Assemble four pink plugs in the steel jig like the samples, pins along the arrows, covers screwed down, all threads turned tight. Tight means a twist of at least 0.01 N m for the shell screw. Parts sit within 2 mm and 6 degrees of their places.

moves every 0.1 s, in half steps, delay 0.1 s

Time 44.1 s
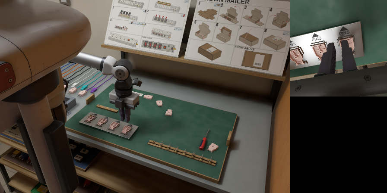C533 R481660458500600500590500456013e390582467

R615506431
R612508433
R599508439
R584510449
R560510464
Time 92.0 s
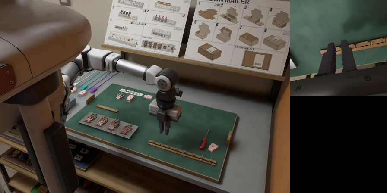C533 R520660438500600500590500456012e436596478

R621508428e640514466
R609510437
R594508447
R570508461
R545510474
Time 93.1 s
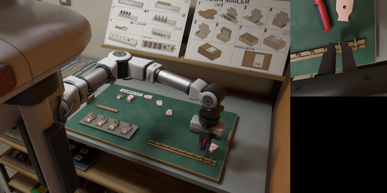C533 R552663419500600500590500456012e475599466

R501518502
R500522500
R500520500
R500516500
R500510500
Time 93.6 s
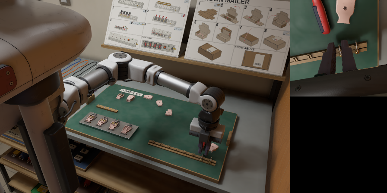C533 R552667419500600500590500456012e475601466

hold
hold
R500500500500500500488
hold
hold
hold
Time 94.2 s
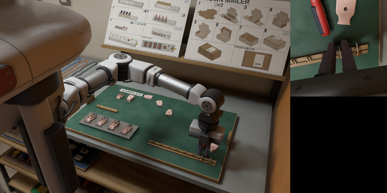C533 R552669419500600500590500456008e475602466

hold
hold
R500496500
R500490500
R500482500
R498476501
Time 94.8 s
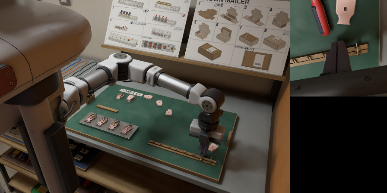C533 R552668419500600500590500456000e475601466

R489474506
R476476515
R454478528
R432480542
R408482557e398496542
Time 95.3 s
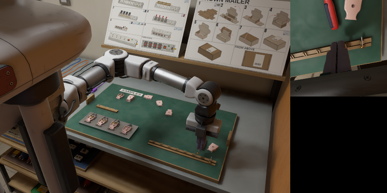C533 R548662422500600500590500456000e470598469

R389486569
R377492575
R373498577
R373502577
R373504577
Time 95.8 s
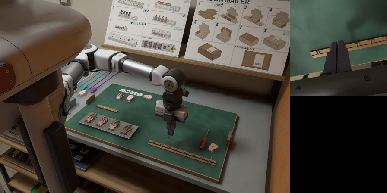C533 R520659439501600500590499456000e438596477

R375506576e345500484
R380508573e355502472
R395508563e379504466
R417508552e402502468
R442510537
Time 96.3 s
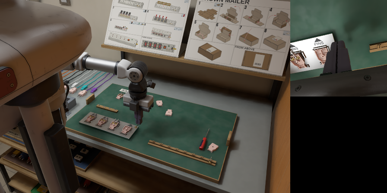C533 R490660457501600500590499456000e401596473

R465510523
R483514511
R495514503
R500510500
hold
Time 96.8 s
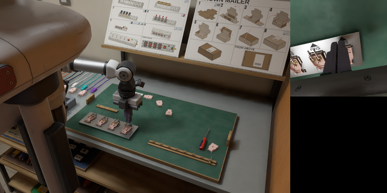C533 R481663463500600500590500456000e391597469

hold
R500504500
R503508501
R503510501
R502510499
R500510500
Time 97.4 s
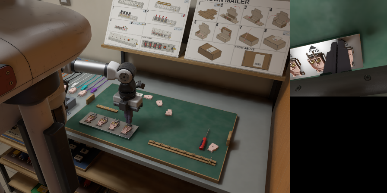C533 R481665463500600500590500456000e391598469

R500508500
hold
hold
R500502500500500500512
hold
hold
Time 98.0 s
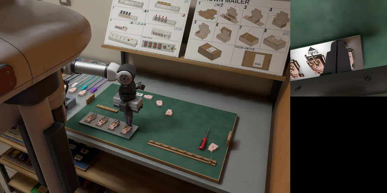C533 R481666463500600500590500456000e392599469

hold
hold
hold
R500498500
R500490500
R502482499
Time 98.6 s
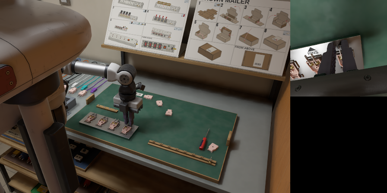C533 R481666463500600500590500456013e391599469

R508480494
R519482488
R539486475
R560488464
R584490449
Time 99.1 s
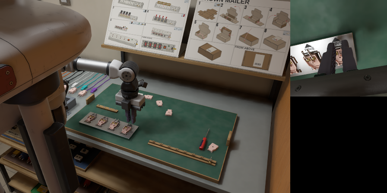C533 R485662460500600500590500456013e396597471

R602490440e627502531
R613492432e644508525
R618494428
R620498427
R621502426
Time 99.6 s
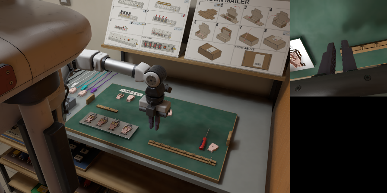C533 R511660445500600500590500456013e427597478

R622504427
R621506428
R617508430
R612508433
R597508443e598512454
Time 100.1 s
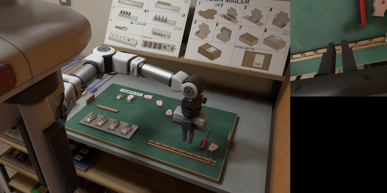C533 R541661427499600500590501456013e463597472

R578510455
R553510472
R532508483
R514508493
R505504497
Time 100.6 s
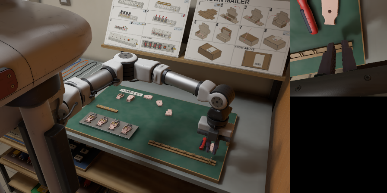C533 R559663416500600500590500456013e481599462

hold
hold
R500508500
R500516500
R500522500
R500520500
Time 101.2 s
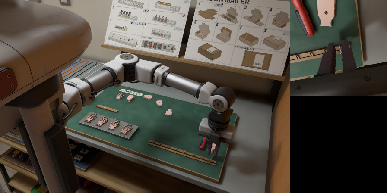C533 R559665416500600500590500456013e482601462

R500516500
R500510500
hold
hold
R500500500500500500488
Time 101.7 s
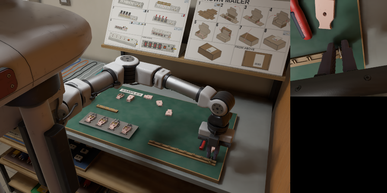C533 R559669416500600500590500456013e482602462

hold
hold
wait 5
R500496500
R500490500
R500482500
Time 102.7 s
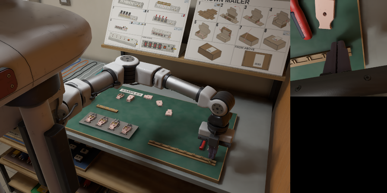C533 R559668416500600500590500456000e482602462

R498476501
R490474507
R480476513
R463480524
R443482534
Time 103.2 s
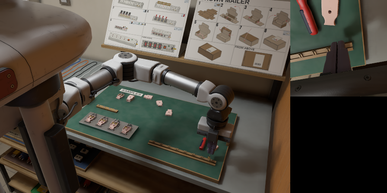C533 R557663417500600500590500456000e480599463

R419484549
R401486561
R389490569
R383494570
R381498571e364504530
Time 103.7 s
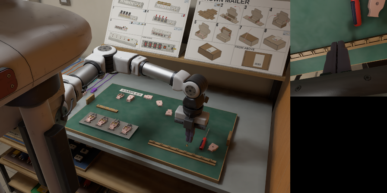C533 R537659429501600500590499456000e458596473

R381502571
R382504572
R382508572
R387506568
R394506564
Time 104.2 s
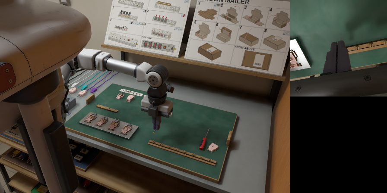C533 R507659447501600500590499456000e421596477

R409506554e393504472
R428508544
R452510529
R470508520
R487512509
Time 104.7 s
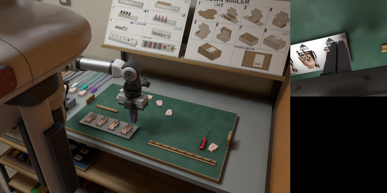C533 R486661460501600500590500456000e396597471

R495514503
R500512500
hold
hold
hold
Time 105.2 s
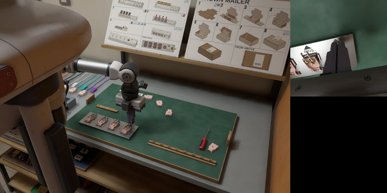C533 R484664461500600500590500456000e394598470

R502502499
R502506499
R500510500
R500510500
R500508500
R500506500
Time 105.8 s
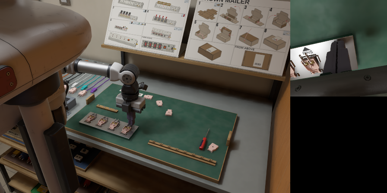C533 R484665461500600500590500456000e394599471

R500504500500498500500
hold
hold
R500500500500500500510
R500500500500500500507
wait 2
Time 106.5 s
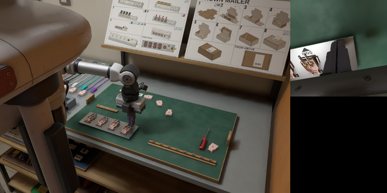C533 R484666461500600500590500457000e395599471

R500498500
R500490500
R502480499500500500535
R509480504
R520484512500498500500
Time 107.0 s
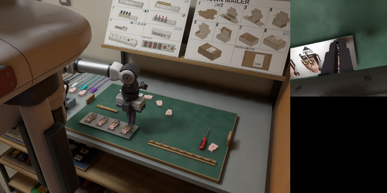C533 R484664461500600500590500457005e395598471

R541488526500494500500
R561490538500490500500
R585492551500488500500
R602496562500486500500
R612502568502484499500
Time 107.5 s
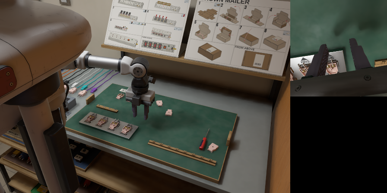C533 R496661468500600500593500462040e406596475

R612506568502484499500e607516514
R598508558502486499500e594518507
R579508547501488497500e576512503
R553510533501492497500
R533512521
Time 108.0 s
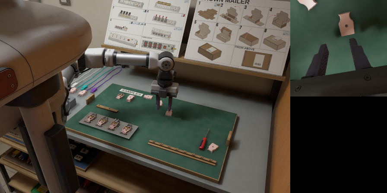C533 R521662483500600500597500474040e431599478

R516510510502498499500
hold
hold
R498500501500500500500
hold
R500506500500502500500
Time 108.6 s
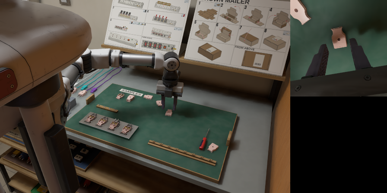C533 R525664486500600500597500476040e435600478

R502514499500504500500
R502522499500506500500
R502526499
R500524500
R500518500
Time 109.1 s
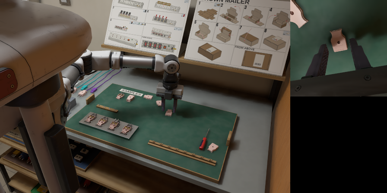C533 R526668486500600500596500473040e436602478

R500510500
hold
hold
R500500500500502500478
hold
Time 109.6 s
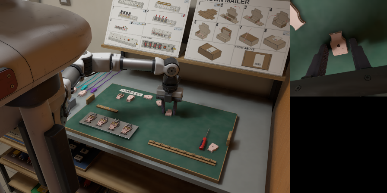C533 R526670486500600500596500473040e436603478

R500500500500500500500
hold
hold
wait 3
R500492500
R499482498500498500500
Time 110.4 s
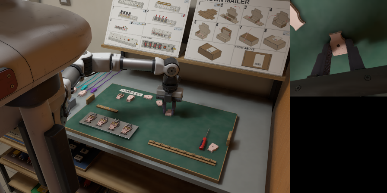C533 R526670486500600500596500473028e436603478

R490472498500492500500
R480470497500482500500
R460466496498462501500
R442464492498442501500
R418472489498420501500
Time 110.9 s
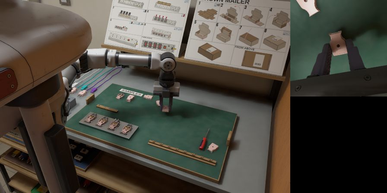C533 R520663485500600500600500492028e431599478

R400484486500404500500
R389490486498392501500e388498484
R383490484498388501500
R383494482498384501500
R383496484498384501500
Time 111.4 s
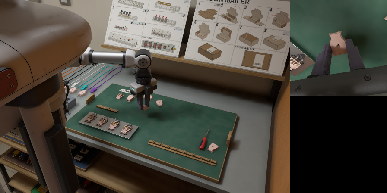C533 R494659482501600501571499571028e407597475

R383500484498384501500
R382504485498384501500
R382506485498384501500e393500434
R383506484498384501500e396504426
R388506484498388501500e408504422
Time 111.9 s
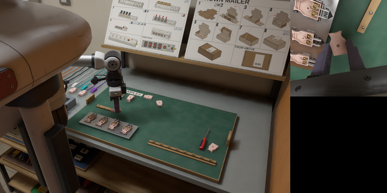C533 R465659478501600500478500597028e378595461

R393506486498394501500e417500419
R408508487498408501500e432500425
R427508490498426501500e450502438
R452508494501450502500
R470508495501470502500
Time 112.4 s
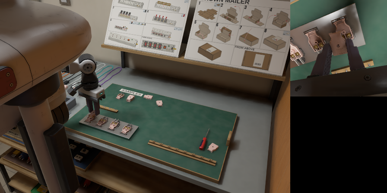C533 R441661474501600500415501552028e358596442

R486502498500486500500
hold
hold
hold
hold
R498508501
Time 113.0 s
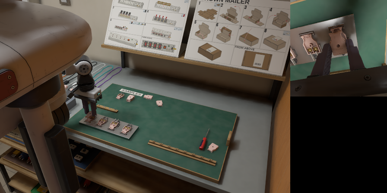C533 R439661474500600500410500544028e355596438

R498514501500498500500
R498516501
R497512499
R496508502
R496504502
